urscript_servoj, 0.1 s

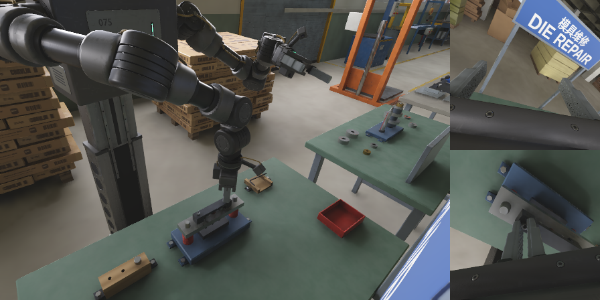R joints 91 -13 -124 75 -57 9 -36, 495 41 131, 0 0 -100, 59 -81 0, 8. L joints 29 47 -5 134 -46 -38 -77, 576 273 485, 92 -39 -7, -35 -87 34, 110. Torso joints 885. Base. Camera 829 -402 670, -52 65 -55, 75 66 6
servoj([1.5828, -0.2192, -2.1687, 1.3135, -0.9906, 0.1603, -0.6219]) # right
rq_move(236) # right
servoj([0.4985, 0.8156, -0.0834, 2.3384, -0.7985, -0.6570, -1.3488]) # left
rq_move(0) # left
set_torso([0.885])
set_base([0.000, 0.000, 0.0000])

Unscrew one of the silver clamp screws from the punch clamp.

servoj([1.5937, -0.2183, -2.1802, 1.3242, -0.9711, 0.1676, -1.1925]) # right
rq_move(254) # right
servoj([0.5023, 0.8163, -0.0853, 2.3383, -0.8007, -0.6578, -1.3451]) # left
set_torso([0.884])
set_base([0.000, 0.000, -0.0003])
